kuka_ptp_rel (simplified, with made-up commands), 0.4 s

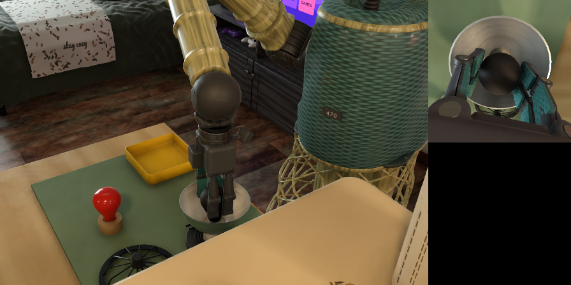R joints 135 17 46 98 -46 -64 86, 732 -10 131, 0 0 -100, 55 84 0, 56. Torso joints 423. Camera 1309 424 731, -67 -51 -54, -61 79 1

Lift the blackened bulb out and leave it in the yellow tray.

PTP_REL {A1 -5.02, A2 3.81, A3 7.31, A4 -0.21, A5 -6.57, A6 -5.09, A7 -39.68}
GRIP(53.3)
